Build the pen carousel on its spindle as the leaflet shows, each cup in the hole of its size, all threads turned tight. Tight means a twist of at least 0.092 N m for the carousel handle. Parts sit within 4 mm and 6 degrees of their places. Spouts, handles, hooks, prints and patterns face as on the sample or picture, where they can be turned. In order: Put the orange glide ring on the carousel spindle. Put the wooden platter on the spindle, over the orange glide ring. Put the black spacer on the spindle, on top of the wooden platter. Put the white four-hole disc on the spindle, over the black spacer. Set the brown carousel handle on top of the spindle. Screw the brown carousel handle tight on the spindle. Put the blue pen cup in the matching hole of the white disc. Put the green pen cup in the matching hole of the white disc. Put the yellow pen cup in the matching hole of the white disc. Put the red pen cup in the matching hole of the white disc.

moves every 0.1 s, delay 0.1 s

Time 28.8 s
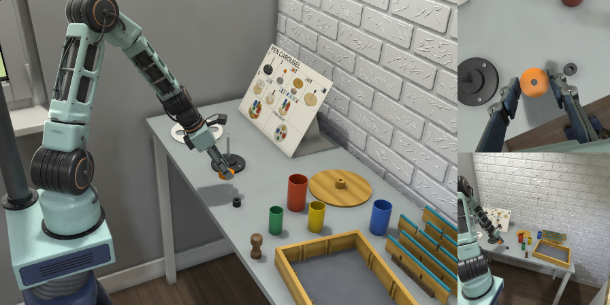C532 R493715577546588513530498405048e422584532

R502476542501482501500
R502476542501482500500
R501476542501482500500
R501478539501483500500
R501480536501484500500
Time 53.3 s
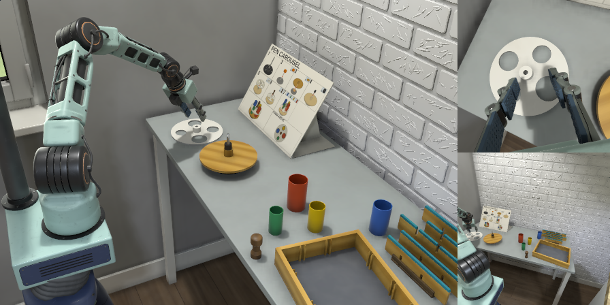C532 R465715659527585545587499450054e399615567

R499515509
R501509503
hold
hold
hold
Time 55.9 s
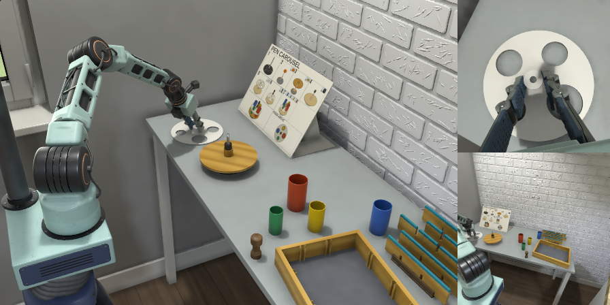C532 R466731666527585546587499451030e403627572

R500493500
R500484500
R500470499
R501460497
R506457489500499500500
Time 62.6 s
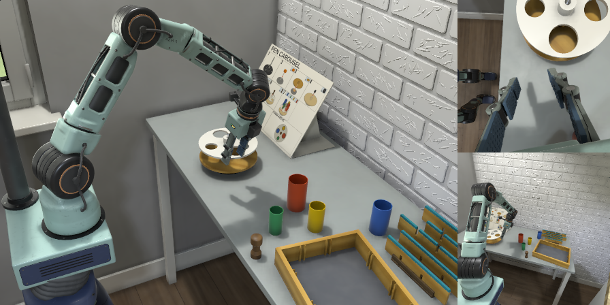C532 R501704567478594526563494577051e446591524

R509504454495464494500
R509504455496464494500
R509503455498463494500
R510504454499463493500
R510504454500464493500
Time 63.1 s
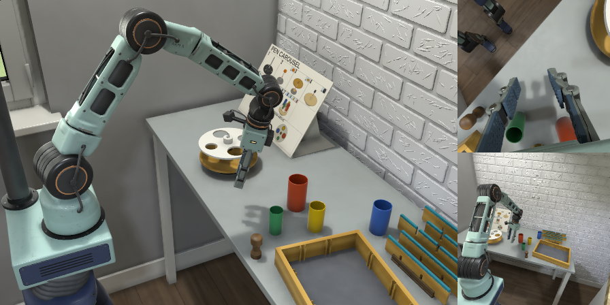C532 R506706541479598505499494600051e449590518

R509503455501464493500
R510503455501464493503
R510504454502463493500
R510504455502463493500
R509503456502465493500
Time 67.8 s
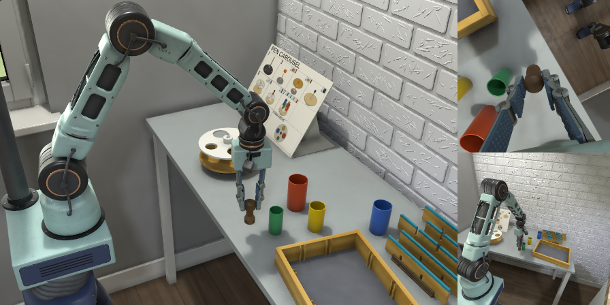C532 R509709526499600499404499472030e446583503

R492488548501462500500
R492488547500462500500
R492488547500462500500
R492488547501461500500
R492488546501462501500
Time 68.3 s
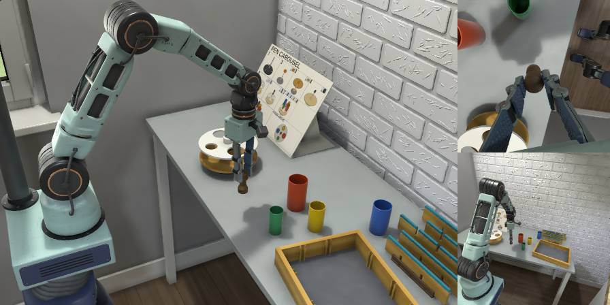C532 R505702552500600499448499415030e447585508

R492488547500462500500
R492488548500462500500
R492488547501462500500
R492487547501461500500e508512518
R492488547501461500500e508514521
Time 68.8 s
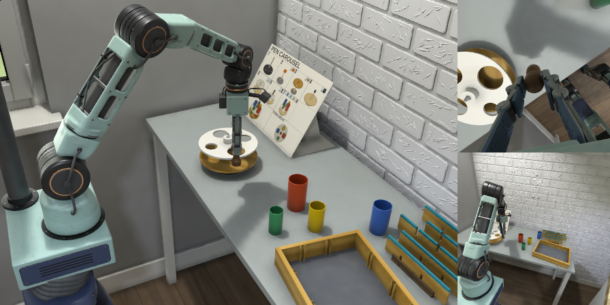C532 R501695578500600499518499402030e452591517

R492488547500461500500
R493489546500462500500
R492488546501463500500
R492490543501465500500e513524521
R493494534500471500500e523531513
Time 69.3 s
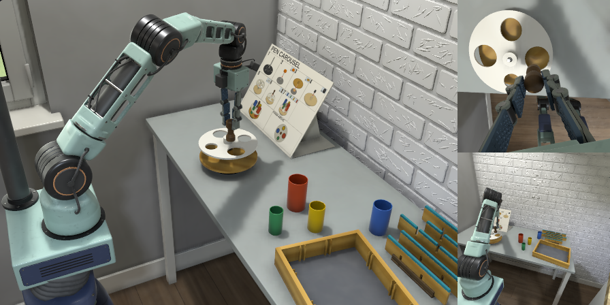C532 R497689603500600498579499438030e457602529

R497500524500480500500e530535504
R500507512501491500500e522525498
R501512504501497500500
R499510500
hold
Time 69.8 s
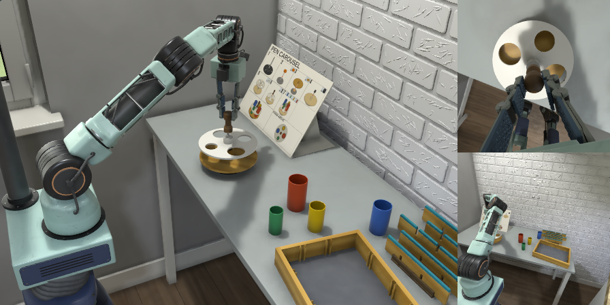C532 R495691612500600498592499461030e466613531

hold
hold
R501502501
R501504501
R500507500
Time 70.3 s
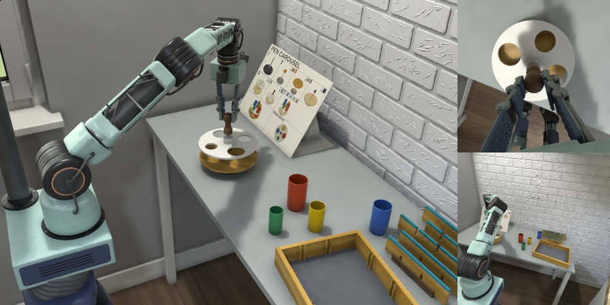C532 R495692612500600498592499461030e466614531

R500508500
R500506500
hold
hold
hold
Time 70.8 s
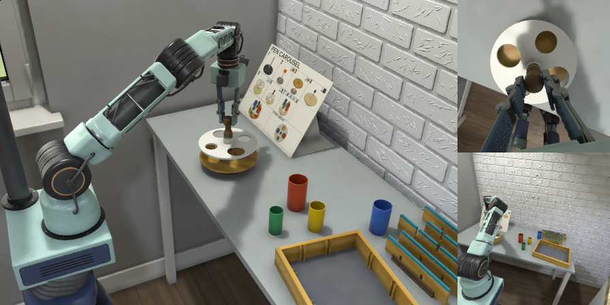C532 R495695612500600499592499461030e467614531

hold
R500501500500516500500
R500501500500534500500
R500501500500544500500
R500501500500548500500
R500501500500552500500
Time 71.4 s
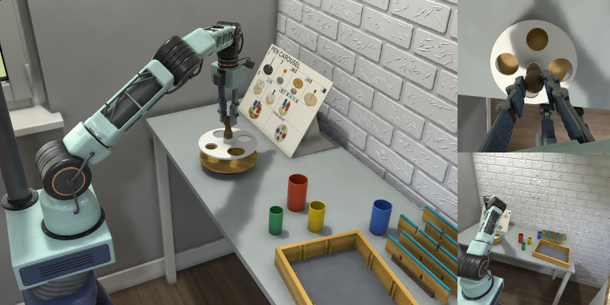C532 R495695612500600499561499421030e464612532

R500501500500551500500
R500501500500552500500
R500501500500552500500
R500501500500552500500
R500501500500552500500
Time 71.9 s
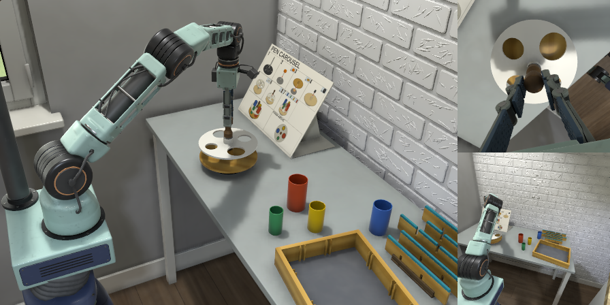C532 R496695612500600499469499405030e459608535

R500501500500552500500
R500501500500551500500
R500501500499551500500e494497504
R500501500499551500500
R500501500500552500500
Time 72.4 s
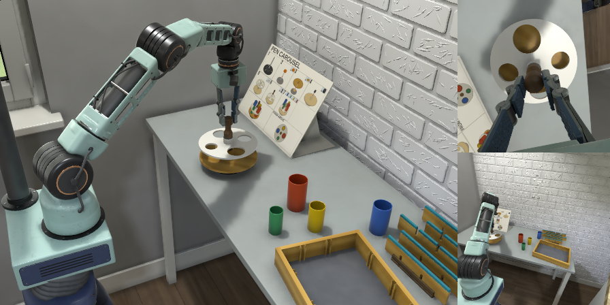C532 R496695612500600499404499473030e455606537

R500501500500551500500
R500501500500551500500
R500501500499552500500
R500501500499552500500
R500501500500552500500
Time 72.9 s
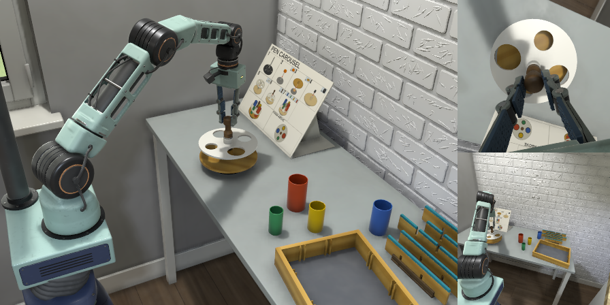C532 R496695612500600499423500564030e450604540

R500501500500552500500
R500501500500551500500
R500501500500552500500
R501501500500551500500
R501501500500551500500
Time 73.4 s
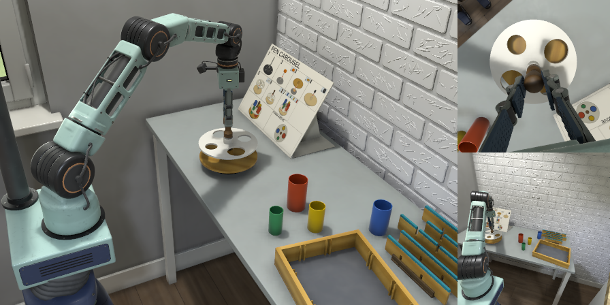C532 R496694612500600500510500599030e445603544

R501501500500551500500
R500501500499552500500
R500501500499551500500
R500501500499550499500
R500501500500552500500
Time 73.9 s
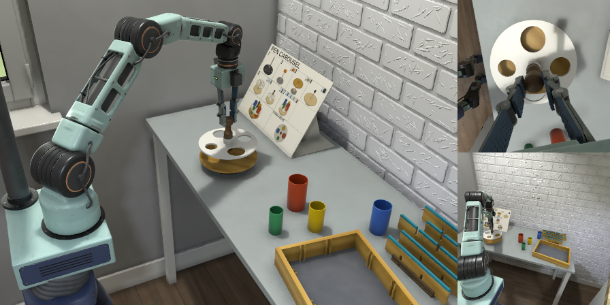C532 R496694612500600500588500548030e440604548

R501501500500552500500
R500501500500552500500
R500501500499551500500
R500501500499548500500
R500502500499537500500e487507512
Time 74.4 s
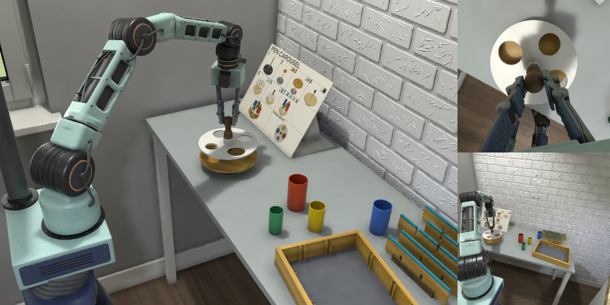C532 R496694612500600499589499454030e436605551

R500502499500524500500e477513521
R500502499500519500500e471520528
R500502499499517500500e470529532
R500501500499513499500e475529527
hold
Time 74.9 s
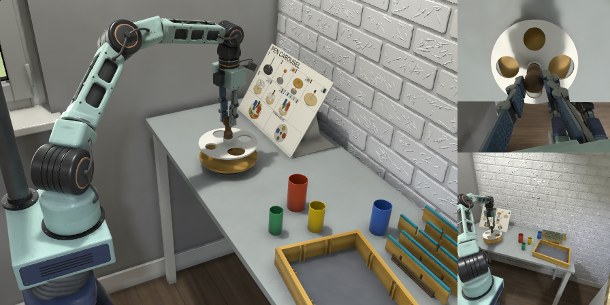C532 R496694612499600501561501421030e423616564

hold
hold
R500501500
R500501500499500500510
R500500500500500500500
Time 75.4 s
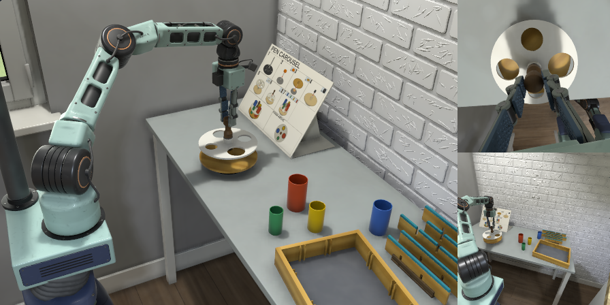C532 R496694612500600500559500419030e423617565

R500500500500498500500
R500499500500484500500
R500500500500468500500
R500500500500457500500e502495497
R499500500500451500500
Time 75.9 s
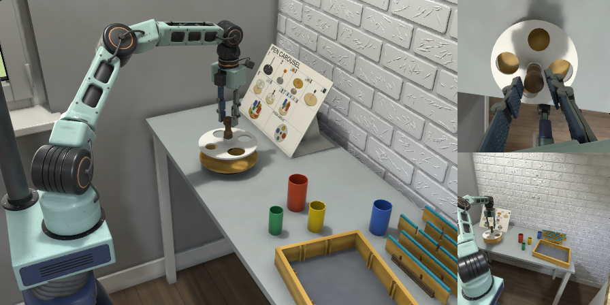C532 R496694612500600500587500450040e424615564

R500500500500449500500
R500500500500448500500
R500500500500448500500
R500500500500447500500
R500499500500448500500e505495494
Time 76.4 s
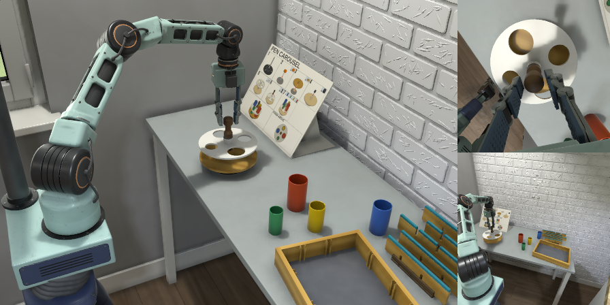C532 R496694612500600499590500543040e427611560

R500500500500448500500
R499500500500447500500
R500499499500448500500
R500500499500449501500
R500500500500449501500e506496495
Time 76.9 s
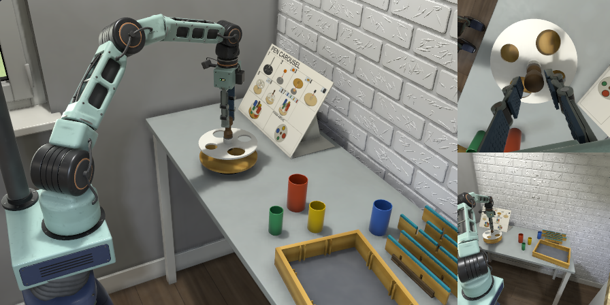C532 R496694612500600499515501599040e430608556

R501500500500448500500
R500500500500448500500
R500500500500449500500
R500500500500449500500
R500500500500448500500
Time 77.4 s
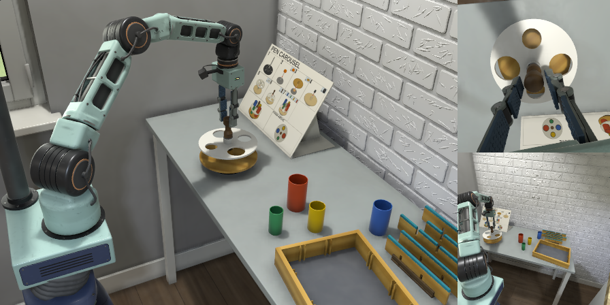C532 R496694612501600499426501567040e434605553

R501500500500449500500
R501500500500448500500e506498494
R500500500500448500500
R500500500500449500500
R500500500500448500500
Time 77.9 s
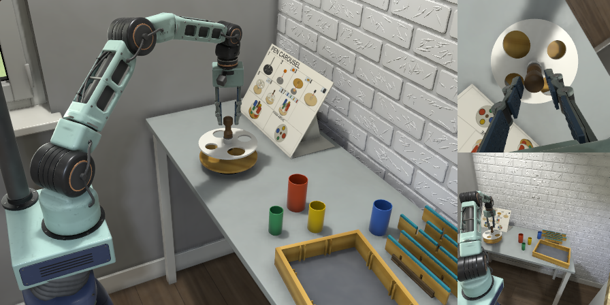C532 R496694612501600500403501477040e438604549

R501500500500448500500
R500500501500448500500
R500499501500447500500
R500499500500449500500e506499495
R500500500500448500500
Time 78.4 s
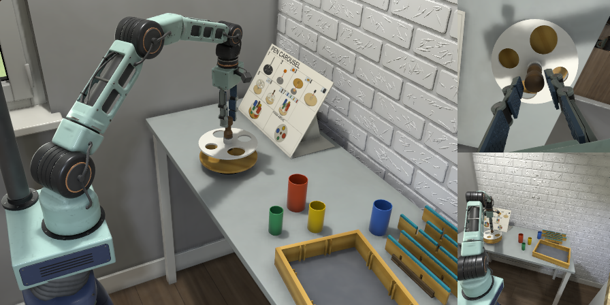C532 R496694612500600500466500406040e443603545

R500501501500449500500
R500500500500449500500
R500500500500450500500
R499500500500454500500
R500500500500461500500
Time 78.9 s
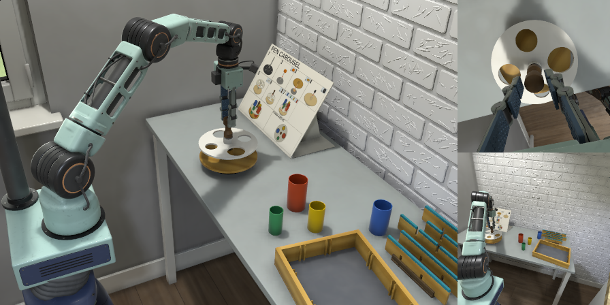C532 R496694612500600500556500417040e448604542

R500500500500477500500
R500500500
hold
R500500500500501500484
R500500500
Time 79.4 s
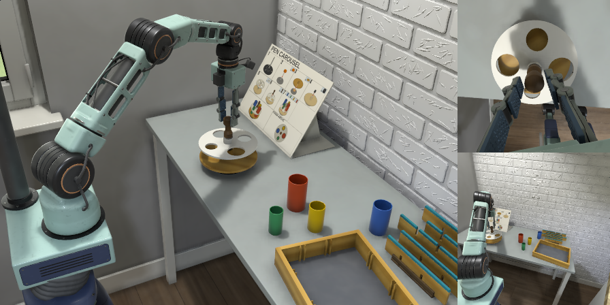C532 R496694612500600500572500430040e449604541

hold
hold
hold
hold
R500500500500502501492
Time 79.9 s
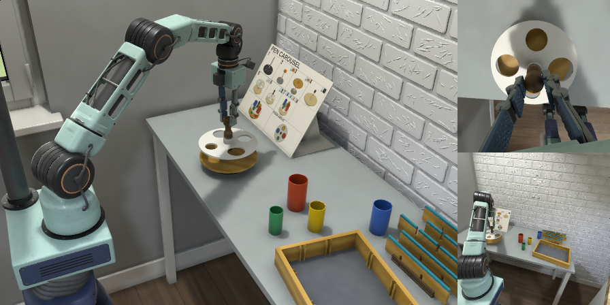C532 R496694612500600499571499430030e449604541

R500500500500517501500
R500500500500533500500
R500500500500545500500e489498506
R500500500500551500500
R500500500500554500500
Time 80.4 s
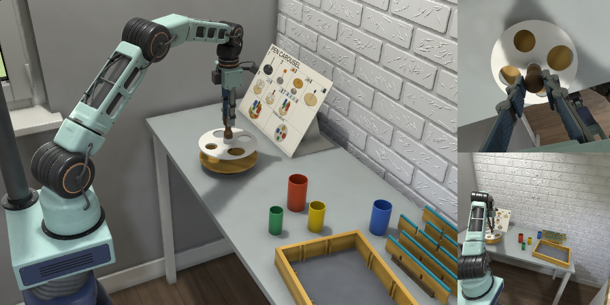C532 R496694612500600500516500401030e446604544

R500500500500554500500
R500500500500555500500
R500501501500554499500
R500501501500554499500
R500501501500553500500e489501509
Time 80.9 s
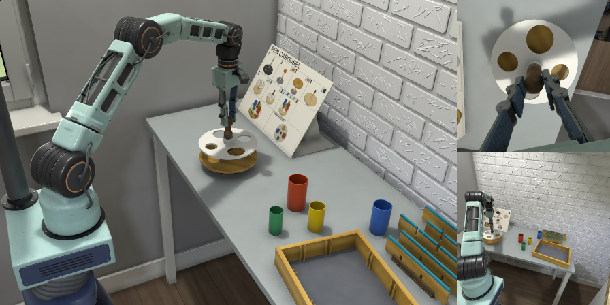C532 R496694612501600500425500434030e441604547

R500501501500555500500
R500501501500554500500
R500500501500554500500
R500500501500555500500
R501500501500554500500
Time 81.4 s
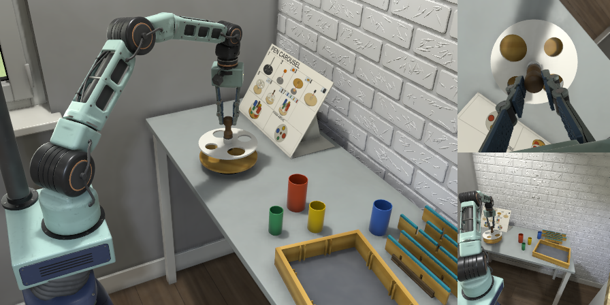C532 R496694612501600499405501531030e436604551

R501500501500554500500e490506509
R501500501500554500500
R501500501500554499500
R501500500500554499500
R501500500500554500500
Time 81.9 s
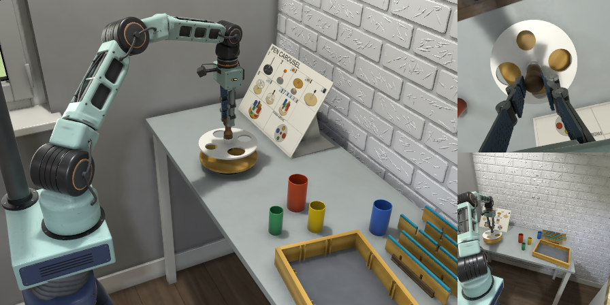C532 R496694612500600499476501597030e431607555

R501500500500554500500
R501500500500554500500
R501500500499555499500e491508510
R501500500499555500500
R501500500500555500500
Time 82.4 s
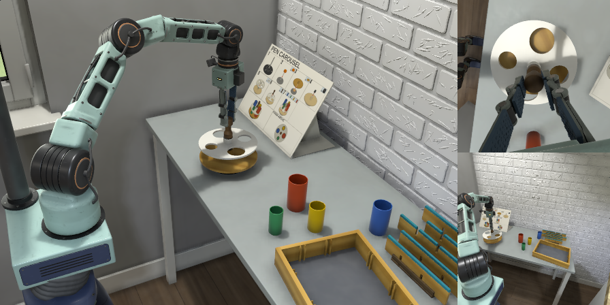C532 R496694612500600499571501570030e428610559

R501500499500553500500
R500500500499553500500
R500500499499553500500e492509508
R500500499499550500500
R500500499499540500500
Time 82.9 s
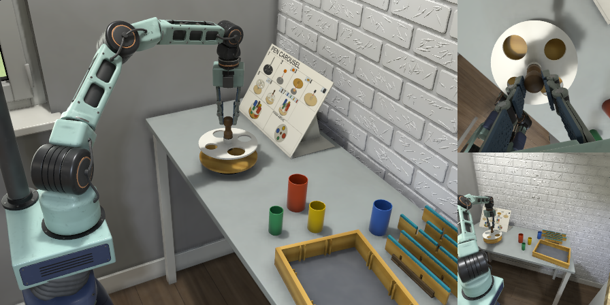C532 R496694612500600500598500479030e424614563

R500500500499523500500
R500500500500508500500
hold
hold
R500500500500500500510
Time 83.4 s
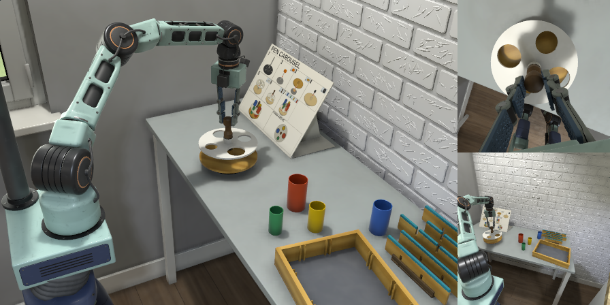C532 R496694612500600500591500459030e424615563

R500499500500498500500
R500499500500484500500
R500500500500468500500
R500500500500457500500
R499500500500451500500
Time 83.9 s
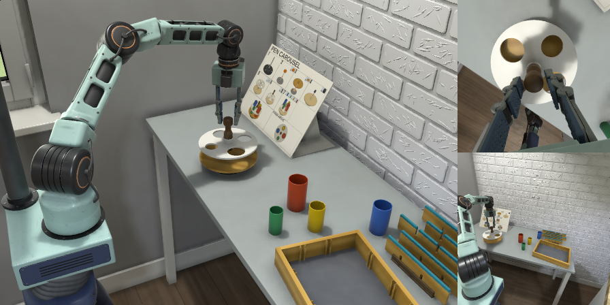C532 R496694612500600500600500499040e426613562

R499500500500448500500e504495495
R500500500500448500500
R500500500500447500500
R500499499500448500500
R499499499500447500500
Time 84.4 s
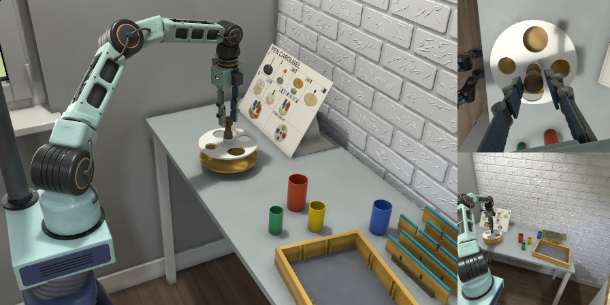C532 R496694612500600499556501583040e428610558

R500500499500448500500e505495495
R500500500500448500500
R500500499500449500500
R500500499500449500500
R500500500500448500500
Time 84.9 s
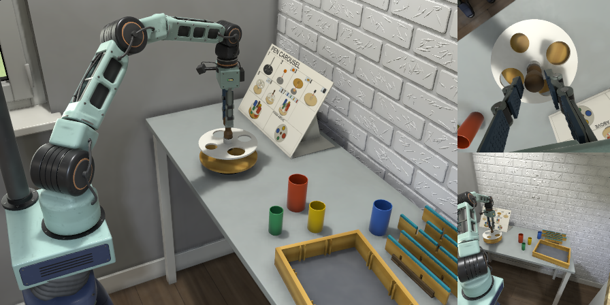C532 R496694612501600499462501593040e432606554

R500500500500448500500
R501500500500447500500
R501500500500448500500e506498495
R501500499499448500500
R500500499499449500500
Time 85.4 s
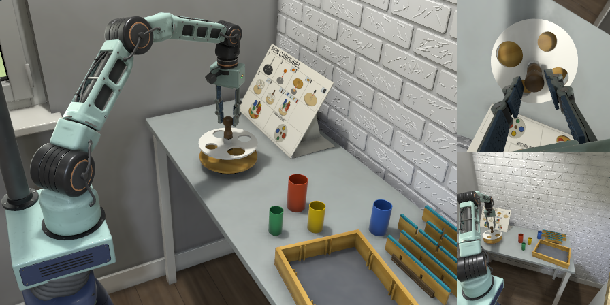C532 R496694612501600499402501521040e436605551

R500500500500448500500
R501500500500448500500
R500500501500448500500
R500500501500449500500
R500500500500448500500
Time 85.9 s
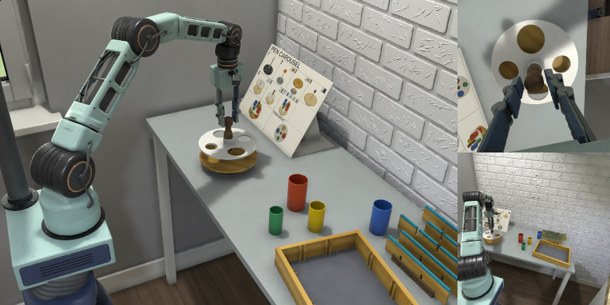C532 R496694612501600500428501430040e441603546

R501500500500448500500e508500495
R501500501500449501500
R499500501500449501500
R500500500500449500500
R500499500501453500500
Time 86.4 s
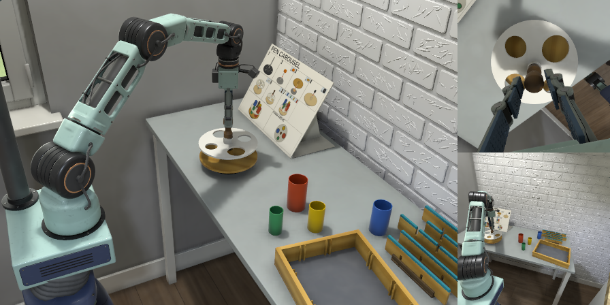C532 R496694612500600500518500402040e446604543

R500500501501461500500
R500500501500477500500
R500500500
R500500500
R500500500500500500460
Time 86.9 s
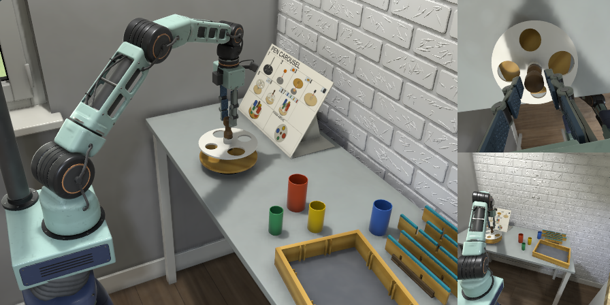C532 R496694612499600500553500415040e448604542

R500500500
hold
hold
hold
hold
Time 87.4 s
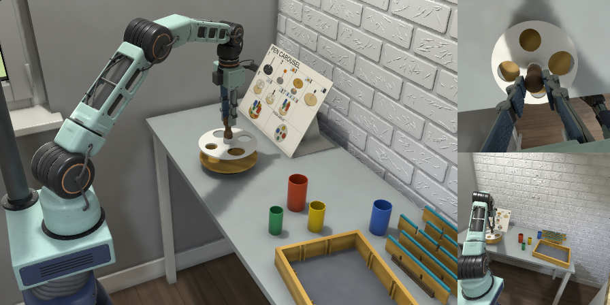C532 R496694612500600500553500415030e448604542

R500500500500503500500
R500501500500518500500
R500501499500534500500
R500501499500545500500e489497507
R500501499500551500500
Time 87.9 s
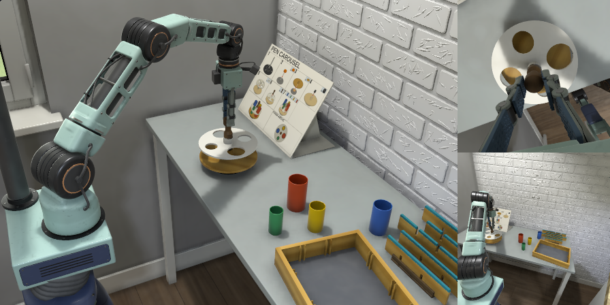C532 R496694612500600500512500401030e445603543

R499501500500554500500
R499500500500555500500
R499500500500554500500
R499500500500554500500
R500500500500554500500
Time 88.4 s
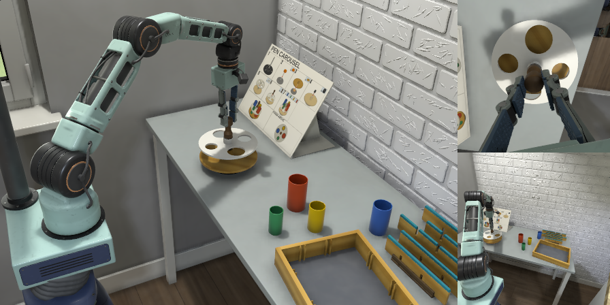C532 R496694612501600500421501439030e440603547

R500500500500554500500e489503510
R500500500500554500500
R500500501500554500500
R500500501500554500500
R500500501500555500500
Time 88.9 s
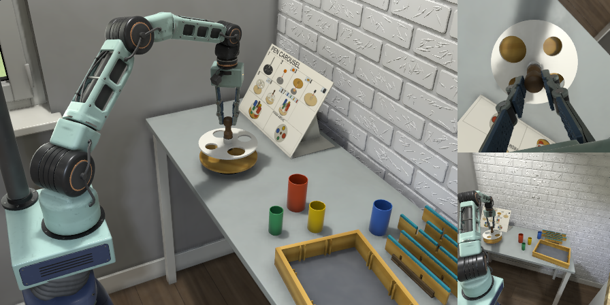C532 R496694612501600499407501536030e435604551

R500500501500555500500
R500500501500555500500
R501500501500555500500e492507510
R501500501500554500500
R501500500500554500500
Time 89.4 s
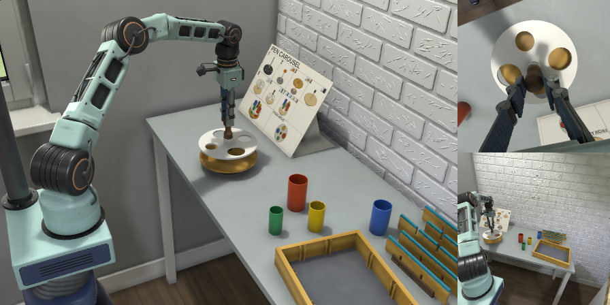C532 R495694612500600499482501598030e431607556

R501500500500555500500
R501500500500554499500
R501500500500555499500e491507508
R501500500500556500500
R500501500499556500500
